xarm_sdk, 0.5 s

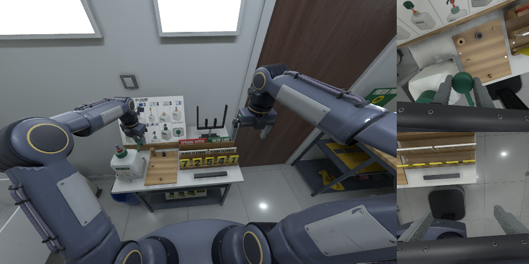R 377 -237 1180, 0 0 -100, 0 -100 0, 110. L 542 245 1023, 0 0 -100, -45 -89 0, 36. Base. Camera 53 -9 1552, 70 -8 -71, -11 -99 0
right.set_servo_cartesian([377.2, -237.1, 1179.8, -179.9, 0.1, -0.1])
right.set_gripper_position(850)
left.set_servo_cartesian([541.6, 245.0, 1023.1, 179.9, -0.3, -26.6])
left.set_gripper_position(279)
base.move(0.0, 0.0, 0.0)

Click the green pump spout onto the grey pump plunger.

right.set_servo_cartesian([377.3, -237.1, 1179.8, -180.0, 0.1, -0.1])
left.set_servo_cartesian([510.0, 331.3, 1090.4, 179.9, -0.2, -27.1])
left.set_gripper_position(203)
